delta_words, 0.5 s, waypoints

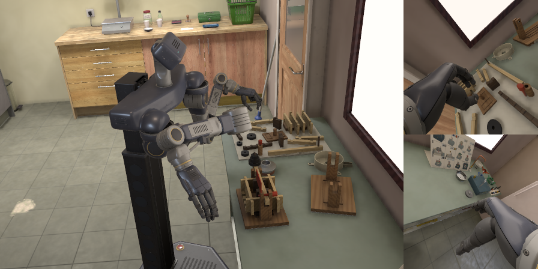R -51 789 988, 0 100 0, 64 0 -77, 96, tips 15 -12 123, 21 106 124, 4 106 125, -13 107 122, -28 104 102. L 221 903 1935, 35 94 -6, -92 35 16, 23, tips 16 -28 123, 23 -66 125, 6 -66 124, -10 -40 65, -21 -39 59. Base. Camera 1908, -3 48 88, 100 7 0

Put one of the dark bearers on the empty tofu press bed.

R right 0 tipaway 0 L left 86 down 141 away 121 ccw 20 tipleft 19 open 6t499504501i500497500m500498501r500500501l500501501 B500500500
